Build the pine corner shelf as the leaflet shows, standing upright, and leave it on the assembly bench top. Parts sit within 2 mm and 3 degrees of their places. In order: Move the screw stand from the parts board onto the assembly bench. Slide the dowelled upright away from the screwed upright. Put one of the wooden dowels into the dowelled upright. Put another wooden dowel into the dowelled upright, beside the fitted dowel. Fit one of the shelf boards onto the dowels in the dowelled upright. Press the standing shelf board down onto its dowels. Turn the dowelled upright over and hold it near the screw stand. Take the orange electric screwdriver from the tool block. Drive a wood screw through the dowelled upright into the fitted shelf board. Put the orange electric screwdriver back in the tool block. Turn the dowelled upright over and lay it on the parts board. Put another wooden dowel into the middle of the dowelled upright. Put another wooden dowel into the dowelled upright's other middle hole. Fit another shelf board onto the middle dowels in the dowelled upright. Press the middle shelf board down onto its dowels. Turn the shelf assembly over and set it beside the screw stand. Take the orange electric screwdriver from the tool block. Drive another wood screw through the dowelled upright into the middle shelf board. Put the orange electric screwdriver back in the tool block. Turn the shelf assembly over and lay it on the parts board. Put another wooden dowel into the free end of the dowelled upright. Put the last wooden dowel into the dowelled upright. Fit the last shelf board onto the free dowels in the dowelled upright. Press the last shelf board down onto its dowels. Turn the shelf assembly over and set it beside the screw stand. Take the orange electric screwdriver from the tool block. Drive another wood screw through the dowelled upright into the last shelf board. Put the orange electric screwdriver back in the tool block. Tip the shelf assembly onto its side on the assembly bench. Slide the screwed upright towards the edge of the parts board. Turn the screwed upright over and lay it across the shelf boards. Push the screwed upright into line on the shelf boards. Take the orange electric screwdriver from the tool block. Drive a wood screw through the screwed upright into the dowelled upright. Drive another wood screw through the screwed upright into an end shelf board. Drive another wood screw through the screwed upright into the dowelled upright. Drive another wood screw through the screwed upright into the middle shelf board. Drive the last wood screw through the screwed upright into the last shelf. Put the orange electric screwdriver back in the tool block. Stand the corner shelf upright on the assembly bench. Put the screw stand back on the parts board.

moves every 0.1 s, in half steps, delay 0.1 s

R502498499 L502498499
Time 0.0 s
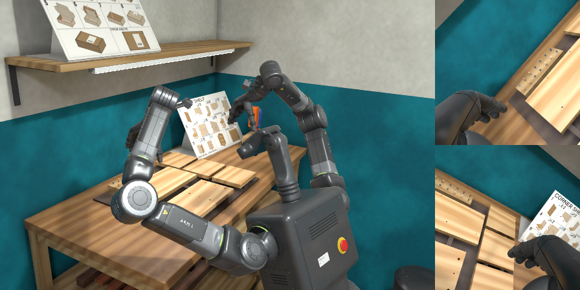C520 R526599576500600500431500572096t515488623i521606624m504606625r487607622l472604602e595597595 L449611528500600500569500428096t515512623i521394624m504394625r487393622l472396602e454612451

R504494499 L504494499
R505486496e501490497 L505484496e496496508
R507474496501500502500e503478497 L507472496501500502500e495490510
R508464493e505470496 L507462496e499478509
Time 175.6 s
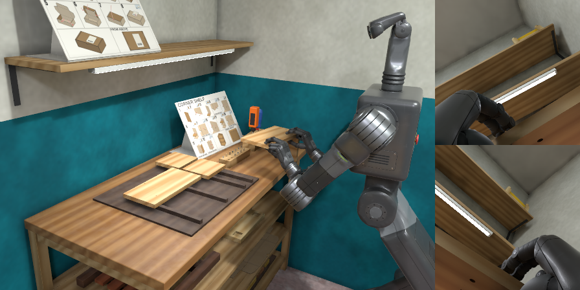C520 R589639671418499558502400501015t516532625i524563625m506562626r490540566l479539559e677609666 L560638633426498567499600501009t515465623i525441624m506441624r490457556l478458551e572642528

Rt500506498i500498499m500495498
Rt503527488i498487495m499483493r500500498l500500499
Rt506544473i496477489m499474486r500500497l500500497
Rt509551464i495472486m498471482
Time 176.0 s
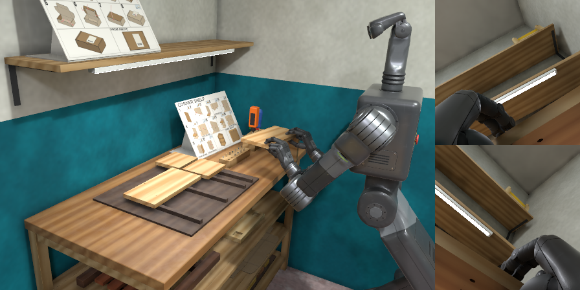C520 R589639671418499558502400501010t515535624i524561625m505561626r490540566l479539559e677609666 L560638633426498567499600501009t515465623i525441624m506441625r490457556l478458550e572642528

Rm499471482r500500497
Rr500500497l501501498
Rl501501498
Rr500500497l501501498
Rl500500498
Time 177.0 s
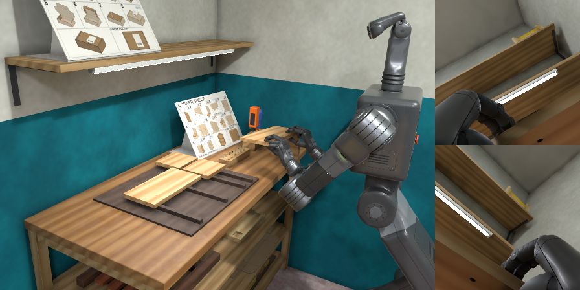C520 R589636671418500558501400501008t516537624i524561625m506560626r490541558l479541553e679607666 L559634633426499567499600501009t515465623i525440624m506441625r490457556l478458550e570642528

R455430535485488475500 L470440523486488473500i496517492m498532478e484474529
R450442538484486472500l500501499 L467450526485486469500e485470537
R453452535483488470500r499501499 L468460524483488468500e487470536
R461458528481492470500t507548466i495471485 L472464518483492468500e486466532
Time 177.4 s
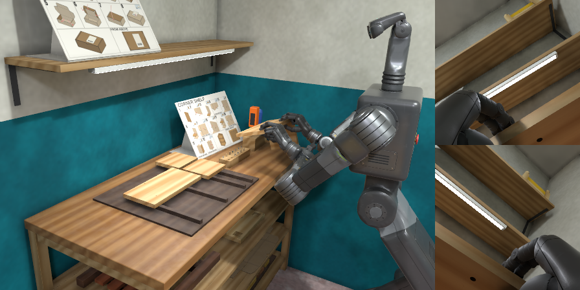C520 R580624678416520550483402511008t516537624i524561625m506561626r490542556l478541551e686593669 L553623638422519560517598491009t515464623i524440624m506440626r490457556l478458550e567637532

R469460521481494469500 L477464512482494466500e484462533
R476462517481496469500 L482468510482494466500e482462534
R481464513481498469500 L486470507483496468500e482460534
R485468512481498469500 L487470505483498468500e481456530
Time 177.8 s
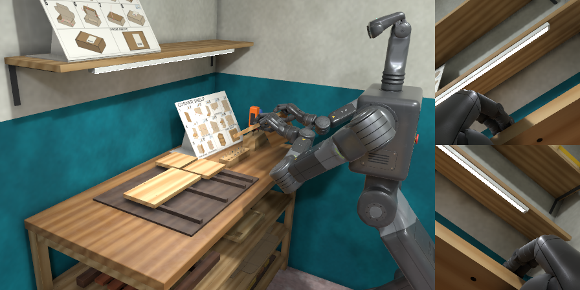C520 R573618682421546541460411523008t516537624i523561625m506561626r490542556l478542551e691584668 L549617641427545552540589480009t515464623i524440624m506440626r490457556l478458550e563630538

R488468508483500468500 L487470505482498466500e482452527
R489470506483500470500 L489474504482498466500e484452529
R491470505483500470500 L488476502483500468500e484452527
R491470505481500470500 L490476501483500470500e483450525
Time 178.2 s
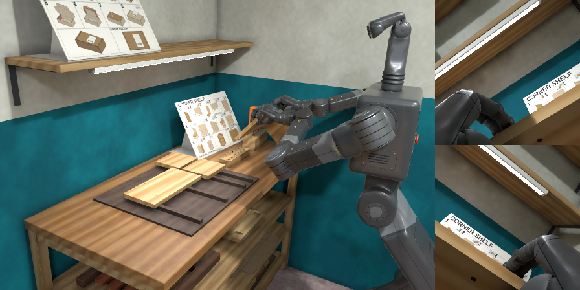C520 R571613684435568533440427533008t516537624i523561625m506561626r490542556l478542551e693580668 L546613643440567543560574469009t515464623i524440624m506440626r490457556l478458550e559620544

R491470505481502470500 L490476501483500470500e486448526
R491474505483502470500 L490476501483498470500e490446527
R492476503485500474500 L490478501484498472500e488444521
R494478500486500477500 L492480501487500475500e488448515
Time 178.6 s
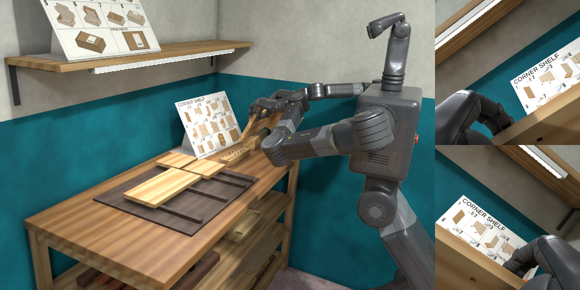C520 R569609685452584523427447542008t516537624i523561625m506561626r490542556l478542551e689579669 L545609644456584533574554460009t516464623i524440624m506440626r490457556l478458550e555610548

R496484499490500484500 L495486498492500484500e491462510
L497492497497498492500
hold
hold
